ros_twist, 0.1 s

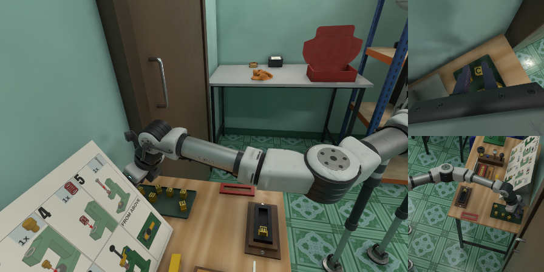R 988 -174 54, 40 -35 -85, -66 -75 0, 24. Base. Camera 863 359 491, -14 -85 -50, -98 20 -6

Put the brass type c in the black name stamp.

twist: {linear: {x: -0.003, y: 0.000, z: -0.047}, angular: {x: 0.00, y: 0.00, z: 0.00}}
gripper: {position: 0.024}
cmd_vel: {linear: {x: 0.000, y: 0.000}, angular: {z: 0.00}}
